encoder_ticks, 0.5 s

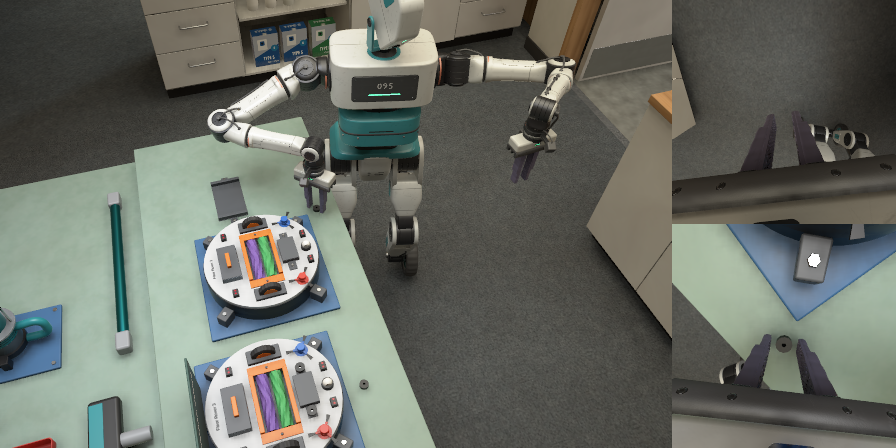R joints 58 62 -76 135 -111 90 -78, 306 -226 22, 0 0 -100, -51 -86 0, 40. L joints 112 78 -96 110 100 -103 52, 382 399 208, 0 0 -100, 32 -95 0, 25. Torso joints 364. Base. Camera 1573 -201 1440, -64 2 -77, 4 100 -1
2708,2749,1186,3582,790,3072,1159,40,3318,2940,956,3304,3181,879,2637,25,364,0,0,2048

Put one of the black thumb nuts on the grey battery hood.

2708,2749,1185,3582,790,3072,1153,0,3318,2940,956,3304,3181,879,2637,25,364,0,0,2048
